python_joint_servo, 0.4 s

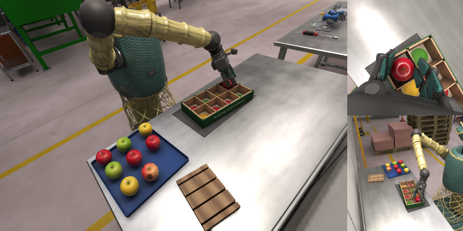R joints 127 7 66 109 97 46 57, 631 255 85, 33 31 -89, 69 -72 0, 57. Torso joints 501. Camera 1171 -386 599, -67 33 -67, 55 82 -14
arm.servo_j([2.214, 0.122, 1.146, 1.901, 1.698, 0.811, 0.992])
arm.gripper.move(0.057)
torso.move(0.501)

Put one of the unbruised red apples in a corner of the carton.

arm.servo_j([2.203, 0.114, 1.132, 1.907, 1.673, 0.796, 1.013])
arm.gripper.move(0.072)
